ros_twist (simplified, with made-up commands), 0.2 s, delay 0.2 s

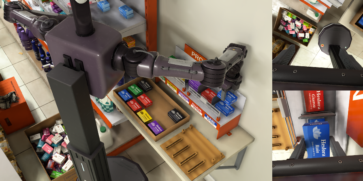R 424 -540 1059, 0 0 -100, 91 -41 0, 55. L 260 290 1058, 0 0 -100, 0 -100 0, 110. Base. Camera -718 -750 2240, 58 39 -72, 52 -86 -5

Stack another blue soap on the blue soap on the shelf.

right_twist: {linear: {x: -0.006, y: -0.003, z: -0.092}, angular: {x: 0.00, y: 0.00, z: 0.00}}
right_gripper: {position: 0.052}
left_twist: {linear: {x: 0.000, y: 0.000, z: 0.000}, angular: {x: 0.00, y: 0.00, z: 0.00}}
left_gripper: {position: 0.110}
cmd_vel: {linear: {x: 0.000, y: 0.000}, angular: {z: 0.00}}
